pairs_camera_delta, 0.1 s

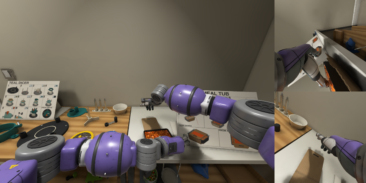R 82 148 608, -1 92 40, -10 -39 91, 0, tips 65 96 80, 23 81 105, 5 84 111, -13 79 106. L 172 240 456, 22 13 97, -97 -2 22, 96, tips 13 8 122, 21 -106 124, 4 -106 125, -13 -107 122. Base. Camera 1319, 0 -94 -34

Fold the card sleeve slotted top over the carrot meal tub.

R: position x=-4 y=+23 z=+38 rotation rx=+0.2 ry=+0.0 rz=+0.0 thumb thumb_x=+0 thumb_y=+0 thumb_z=+0 index index_x=+0 index_y=+0 index_z=+0 middle middle_x=+0 middle_y=+0 middle_z=+0 ring ring_x=+0 ring_y=+0 ring_z=+0 | L: position x=+0 y=-2 z=+0 rotation rx=-0.3 ry=+0.2 rz=-0.4 thumb thumb_x=+6 thumb_y=+0 thumb_z=+0 index index_x=+0 index_y=+0 index_z=+0 middle middle_x=+0 middle_y=+0 middle_z=+0 | base forward=+0 left=+0 turn_left=+0.0
